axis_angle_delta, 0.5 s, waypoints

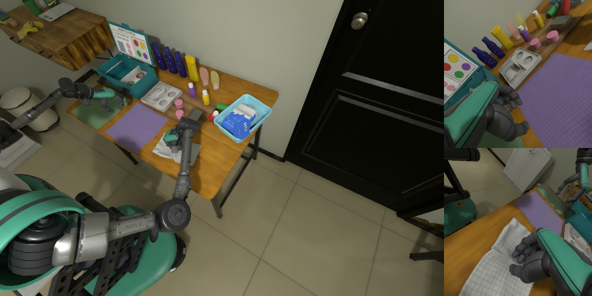R 527 -141 728, 1 -1 -100, -16 99 -1, 10, tips 14 33 125, 21 60 126, 4 55 126, -12 54 122, -28 55 109. L 555 223 801, 0 1 -100, -95 30 0, 34, tips 15 -22 125, 21 -71 125, 4 -71 125, -12 -71 122, -28 -73 109. Base. Camera 227 -613 1528, 42 30 -86, 48 -87 -7

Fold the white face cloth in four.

right position: -0.1 0.0 -0.4; rotation: 0.37 0.90 0.24 0.3; gripper: 0.0; thumb: 0.0 0.0 -0.1; index: 0.0 -1.0 -0.1; middle: 0.0 -0.9 0.0; ring: 0.0 -0.7 0.0; little: 0.0 -0.7 0.0
left position: 0.1 0.0 -0.1; gripper: 3.4; thumb: 0.0 0.0 0.0; index: 0.0 0.0 0.0; middle: 0.0 0.0 0.0; ring: 0.0 0.0 0.0; little: 0.0 0.0 0.0
base: 0.0 0.0 0.0
